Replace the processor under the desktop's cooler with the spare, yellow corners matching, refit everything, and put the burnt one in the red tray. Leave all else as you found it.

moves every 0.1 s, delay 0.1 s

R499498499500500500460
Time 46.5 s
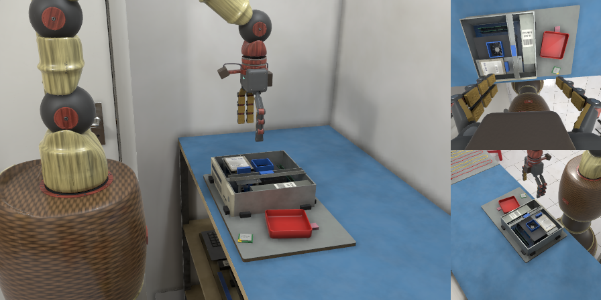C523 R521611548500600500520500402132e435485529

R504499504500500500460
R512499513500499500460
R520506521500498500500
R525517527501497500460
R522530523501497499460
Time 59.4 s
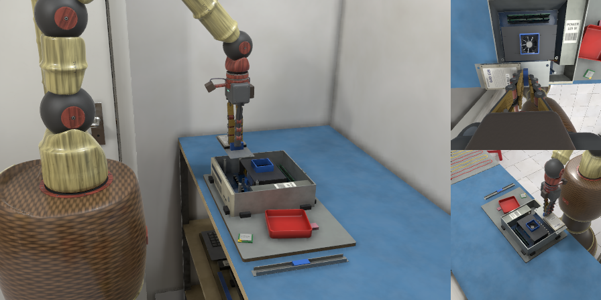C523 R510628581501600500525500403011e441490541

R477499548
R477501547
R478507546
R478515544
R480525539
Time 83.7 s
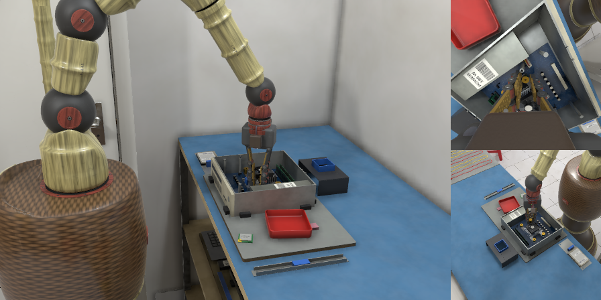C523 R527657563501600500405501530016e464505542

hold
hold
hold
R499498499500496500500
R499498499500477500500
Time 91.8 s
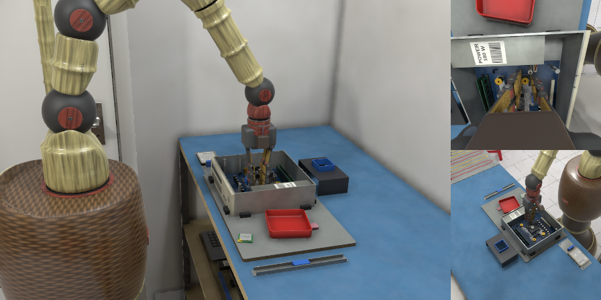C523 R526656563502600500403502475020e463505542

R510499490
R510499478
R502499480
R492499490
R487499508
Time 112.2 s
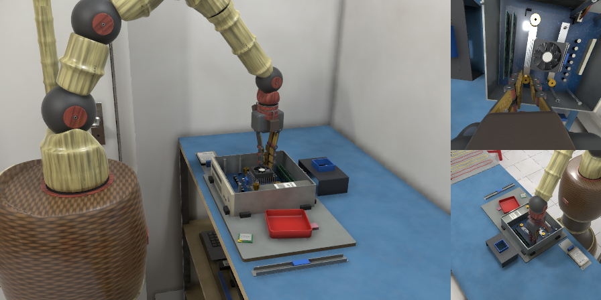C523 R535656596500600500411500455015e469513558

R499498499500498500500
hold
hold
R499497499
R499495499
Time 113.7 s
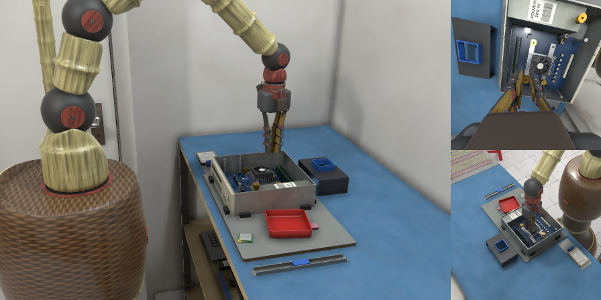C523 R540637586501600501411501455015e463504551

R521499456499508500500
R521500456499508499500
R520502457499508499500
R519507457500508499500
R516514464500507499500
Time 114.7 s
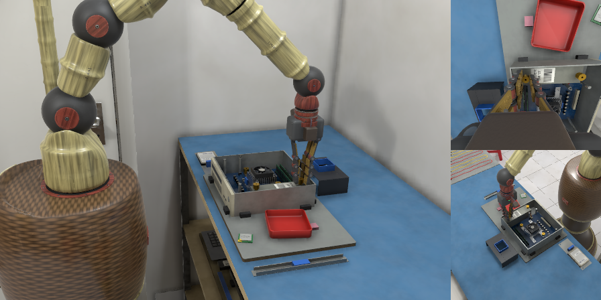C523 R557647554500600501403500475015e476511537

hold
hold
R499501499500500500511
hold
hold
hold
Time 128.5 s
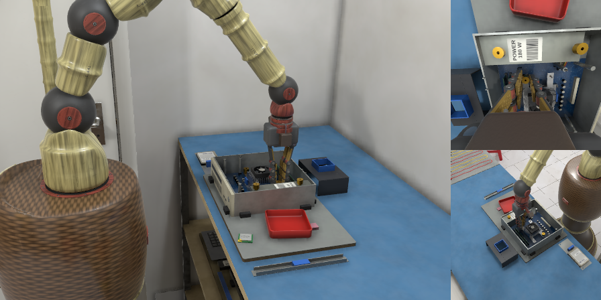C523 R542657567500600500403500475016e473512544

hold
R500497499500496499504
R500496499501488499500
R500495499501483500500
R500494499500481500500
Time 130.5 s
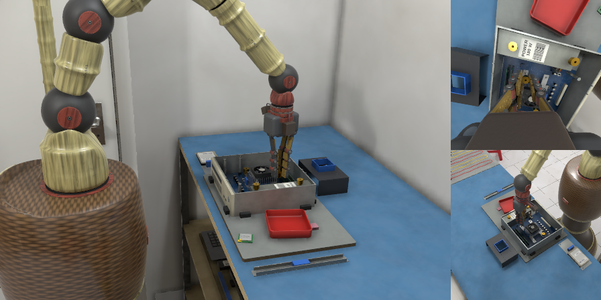C523 R542647567500600500413500450015e469507543

R504479475500512500500
R505494467500516500500
R506509468500515500500
R504517474500512500500
R501517486499507500500
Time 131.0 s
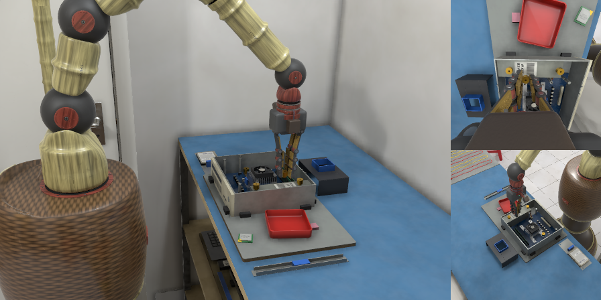C523 R545643553500600501404501472015e467504536

R500511495
R499504500
hold
hold
hold
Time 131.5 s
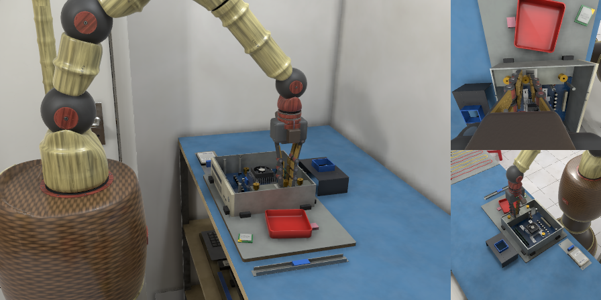C523 R546648551501600500403501476015e470507535

R499500499501500500510
hold
hold
hold
hold
hold
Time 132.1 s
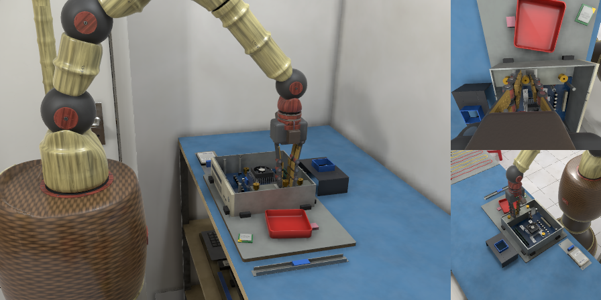C523 R546648551501600501403501476023e470507535

R499493499
R499484499
R496477505500501500500
R489474515500503500500
R482478526500505500500
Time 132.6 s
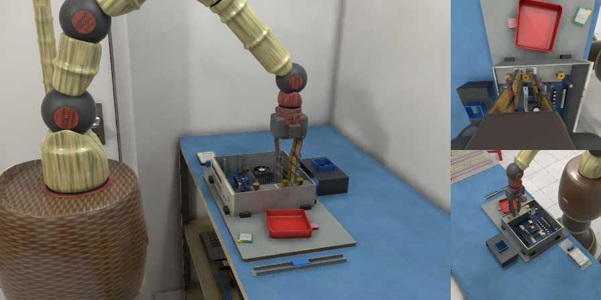C523 R545643552501600501403501476025e467504535

R477484535500506500500
R473490540500507501500
R473493542500508501500
R473496542500508500500
R472497542501508500500
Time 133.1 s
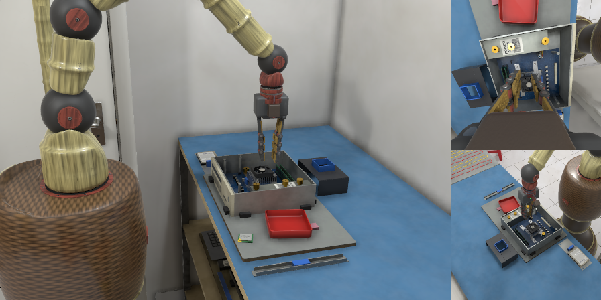C523 R533636571501600500401501488025e457499542

R474504539501507500500
R477514535501507500500
R482525526501505501500
R490531514
R496528504501501501500
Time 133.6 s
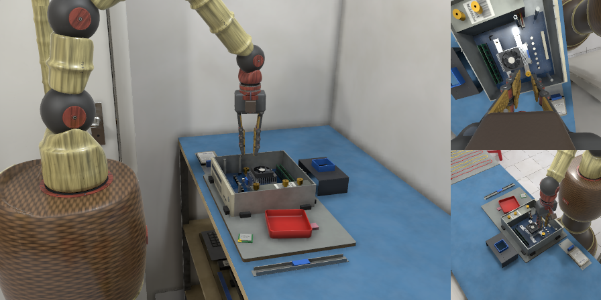C523 R521641591501600499400501500025e454500551

R499517499
R499507498
R498504498
hold
hold
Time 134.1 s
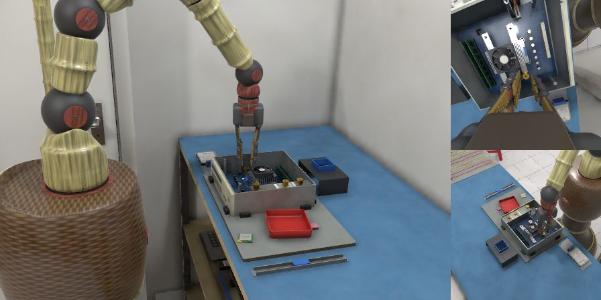C523 R520651592500600500400500501025e458505554

R500499500
hold
hold
R499505498
R499511498500500499500
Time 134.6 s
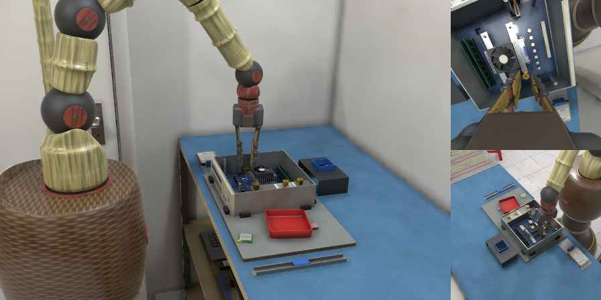C523 R520651592500600500400500501025e458505554

R499512499
R500508500
hold
hold
R499498498500500500482
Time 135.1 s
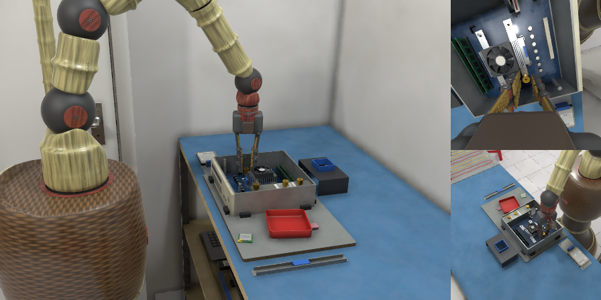C523 R520657592501600500400501501025e460508556

hold
hold
hold
hold
R499498499
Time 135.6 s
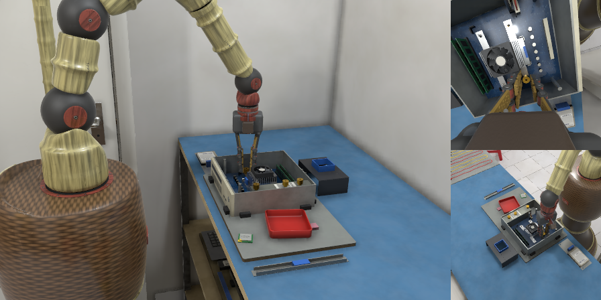C523 R520657592501600500400501501017e461508556

hold
hold
hold
hold
R500498499501496499500
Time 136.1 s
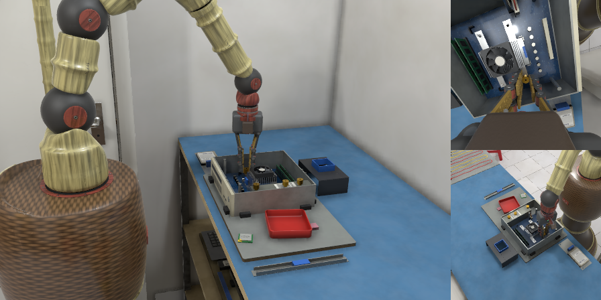C523 R520657592501600500400501501015e461508556

R500498499501477500500
R500498499500457500500
R500498499500447499500
R500498499500449499500
R500498499500467500500
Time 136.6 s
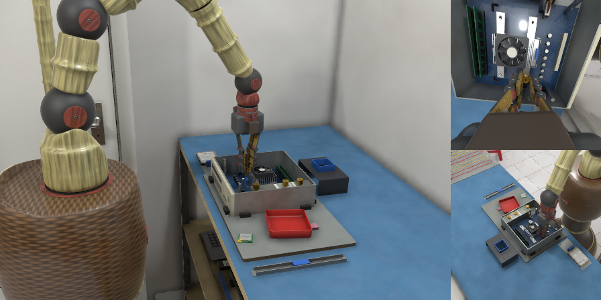C523 R520657592501600500413501451014e461508556

hold
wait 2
R499498499500500500510
R499498500500500500505
hold
hold
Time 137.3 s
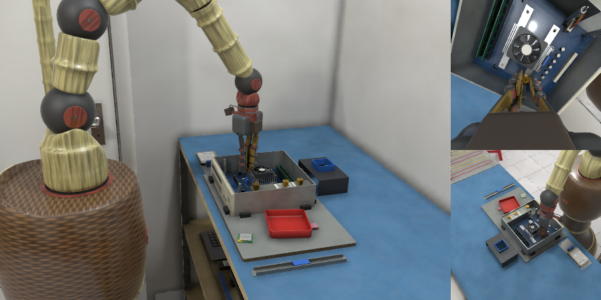C523 R520657592500600500431501427014e461508556

hold
R499498499
R499498498500513500500
R499498498500535499500
R498499496500542499500
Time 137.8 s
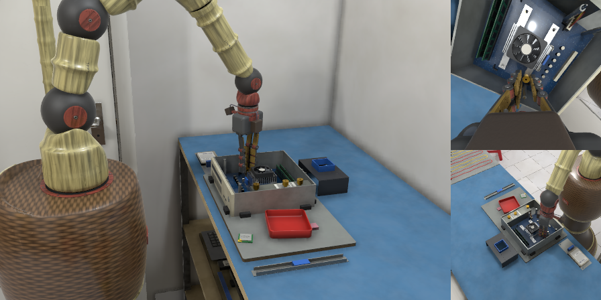C523 R520657592500600500426501433020e461508556

R495499492501533500500
R493498497501519500500
R491498509
R494499515499501501500
R503500512
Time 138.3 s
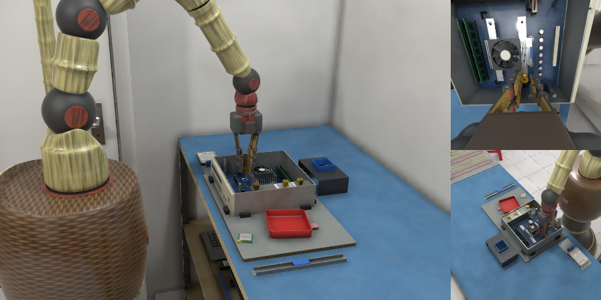C523 R519656593502600501403502476021e459507556

R509500499
R511498482
R506498476
R498498482
R490498499
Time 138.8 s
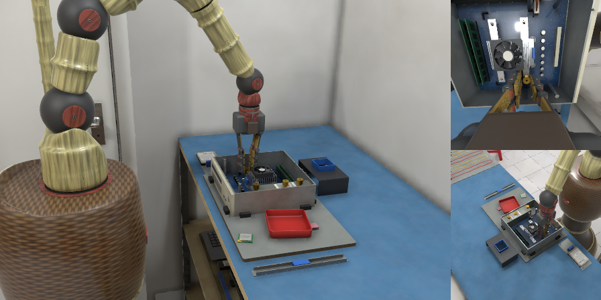C523 R520657591500600500403500476020e462508555

R487498516
R492498520
R502499514
R509499498
R511498481
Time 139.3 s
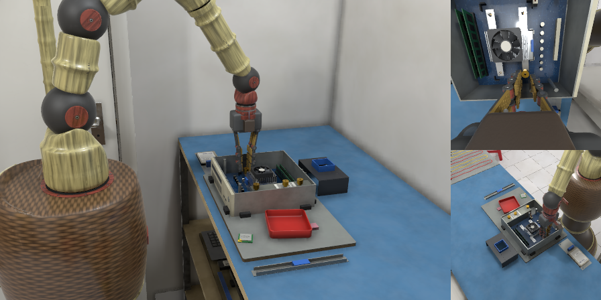C523 R519657596501600500403501476020e460508558

R506498477
R497497484
R490498500
R487499516
R492499520
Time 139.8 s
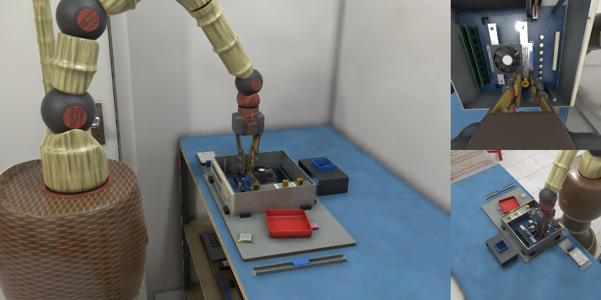C523 R520657590501600501403501475021e460507555

R502499514
R509499498
R511498481
R506498476
R497498483
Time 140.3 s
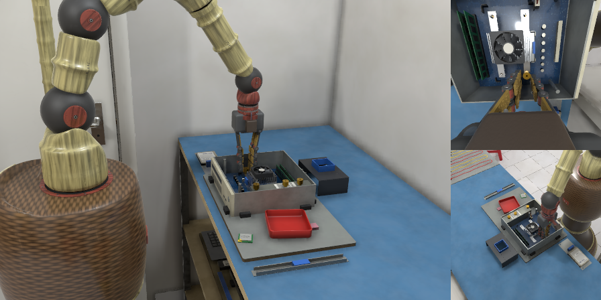C523 R520657593500600500403500475021e461508556

R490498500
R486499516
R492499520
R503499514
R509499498
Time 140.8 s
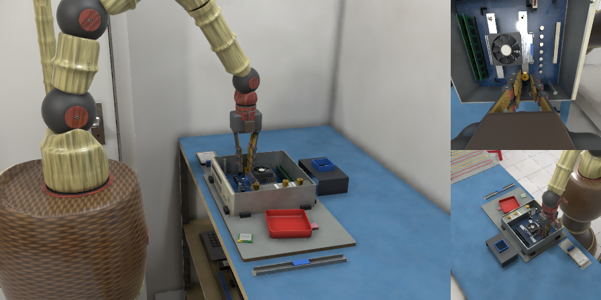C523 R519657595502600500403502475020e459508557

R511498481
R505498476
R497498483
R490499499
R486499516
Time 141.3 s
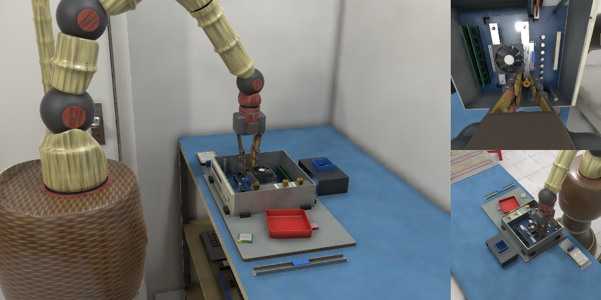C523 R521657590500600501403501475020e461508554

R492499521
R502499514
R509499498
R511498481
R505498476
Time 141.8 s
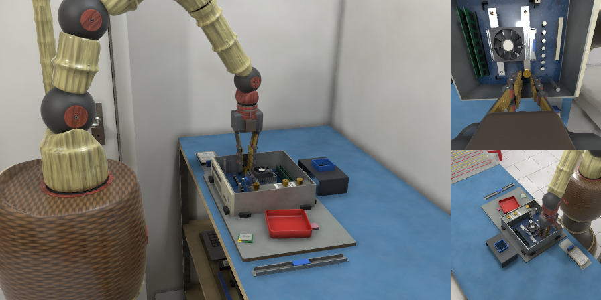C523 R520657596500600500403500475021e461509558

R497498483
R490499500
R486499516
R492499520
R503499514
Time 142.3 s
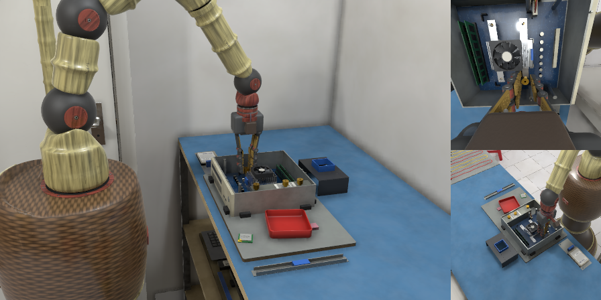C523 R519657592501600500403501475020e459507556

R509499498
R511498481
R506498476
R497498483
R490498499
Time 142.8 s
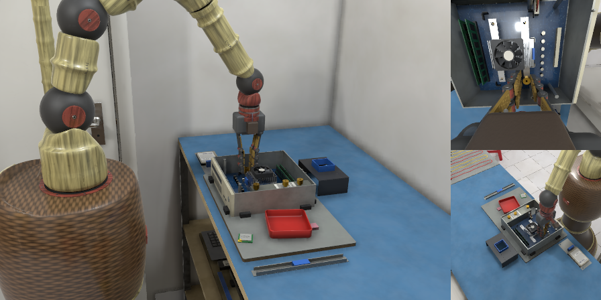C523 R520657591500600500403500475020e462508555

R486498516
R492499521
R503499514
R509499498
R511498481
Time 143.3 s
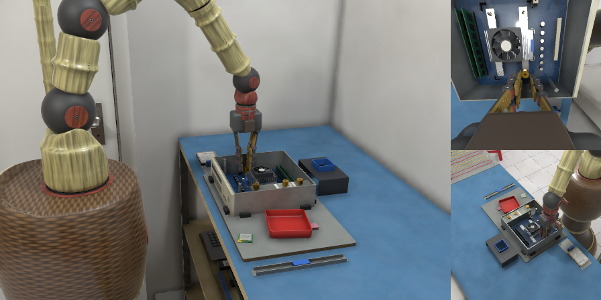C523 R519657596501600500403501475020e460508558

R506498476
R498497483
R490497499
R486498516
R492499521
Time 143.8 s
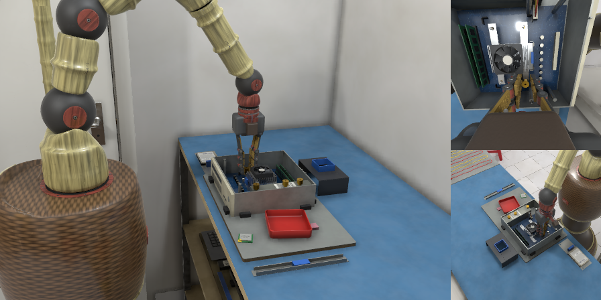C523 R520657590501600501403501475020e460507555

R503499514
R509499498
R511498481
R505499476
R497499483
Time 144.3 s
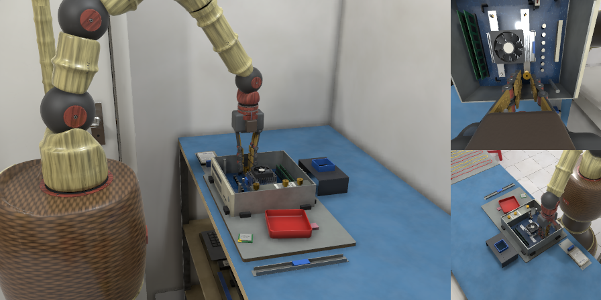C523 R520657593500600500403500475020e461508556

R490498500
R486498516
R491498516
R500499501
R504499490500500501489
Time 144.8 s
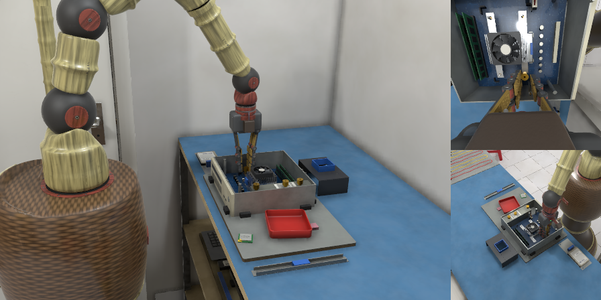C523 R518657595502600500403502475020e459507557

R504498491
hold
hold
hold
R499499500
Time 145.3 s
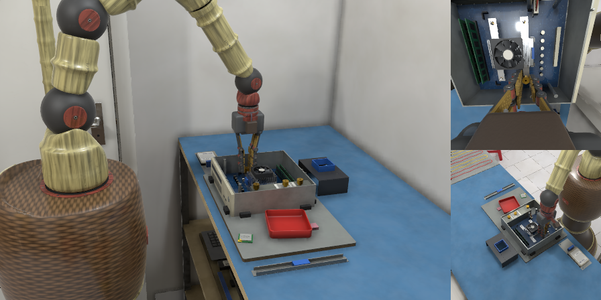C523 R520657592501600500403501475016e460508556

hold
R499499500501500499504
R499498500501496499500
R499497500500489500500
R499496500500483500500
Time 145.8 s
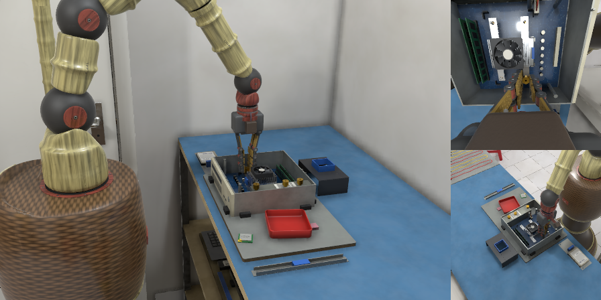C523 R520657592501600500404501473015e460508556

R499495500500481500500
R499495500501485500500
hold
hold
R499497500500500500500
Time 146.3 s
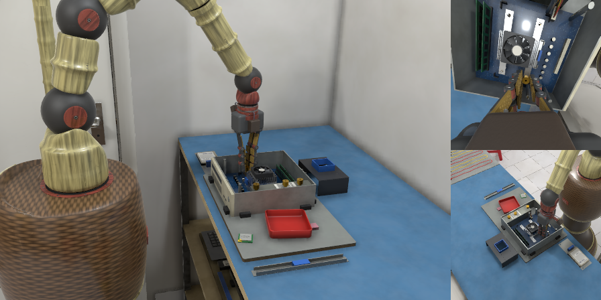C523 R520656592501600501413501450016e460507555

hold
hold
R499495500
R499492500
R499489500
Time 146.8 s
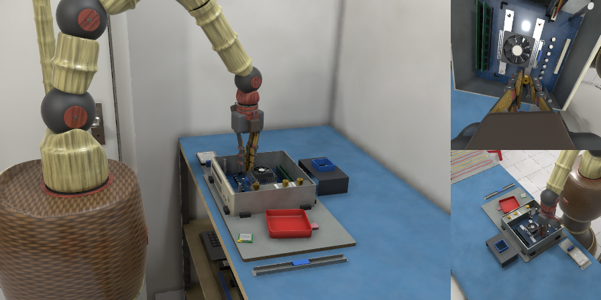C523 R520655592501600500413501450016e460507555

R499488499
R500485498
R500481497
R502475493500501500500
R504471486500502500500
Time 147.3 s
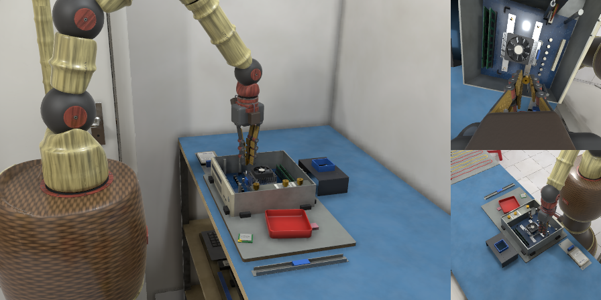C523 R520649592501600501413501450016e456504553

R508473473500504500500
R511478462500507500500
R514487456500508501500
R515493455499508501500
R515498454499508500500
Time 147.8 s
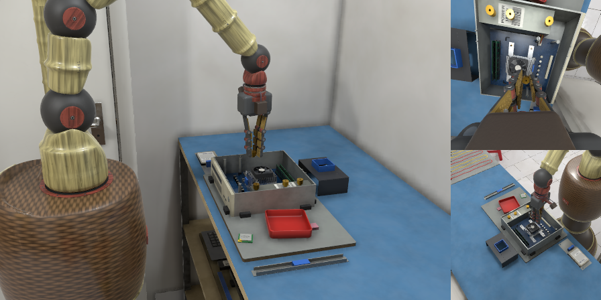C523 R525637577501600501409501458016e453498543

R515501455499508499500
R513506455499508499500
R513511458499508500500
R510518468499506500500
R506522479499503499500
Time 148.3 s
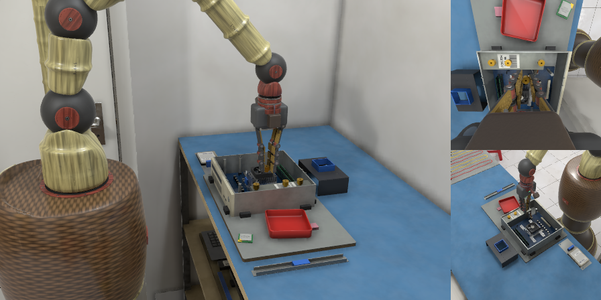C523 R533640554500600501404501472016e458499535

R502519490499501499500
R499512497
R499505500
hold
hold
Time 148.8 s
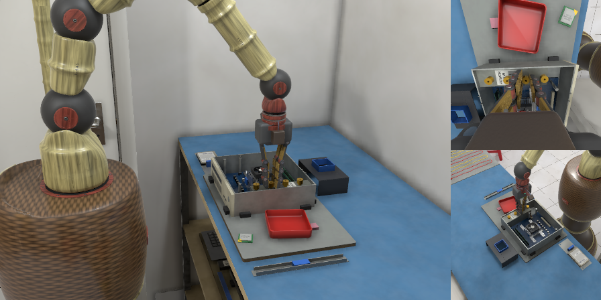C523 R535648548501600500403501475016e463503534

R500499499
hold
hold
hold
R499498499
hold
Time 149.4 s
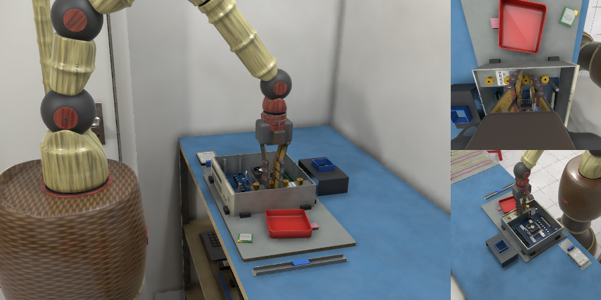C523 R536648548501600500403501475016e463503534

hold
hold
hold
R499498499500500500510
hold
hold
R499499499
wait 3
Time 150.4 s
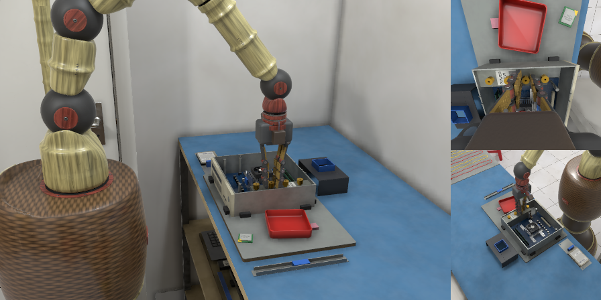C523 R536648548501600500403501475023e463503534

hold
R499494499
R498486500
R497479504501494499540
R497476511501484499540
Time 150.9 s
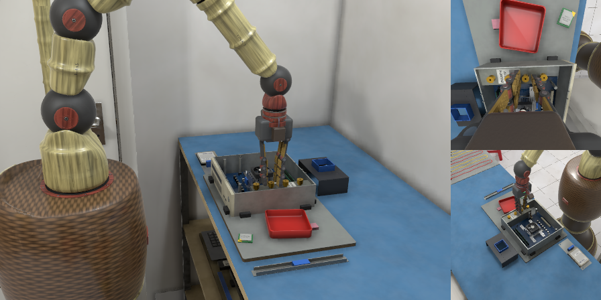C523 R535644548501600500403501474026e462502533

R497480518500474500540
R498487522499468501540
R497494523500466501536
R497497523500466500500
R496497522501466500500
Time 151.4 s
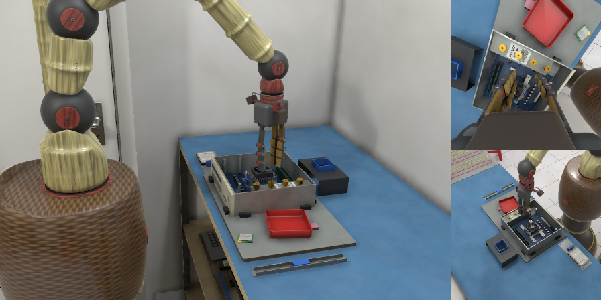C523 R534637559501600500430501429052e457499536

R495497522501466500500
R496499523500465500500
R496502523500465500500
R497506523501466500500
R497511522501466500500
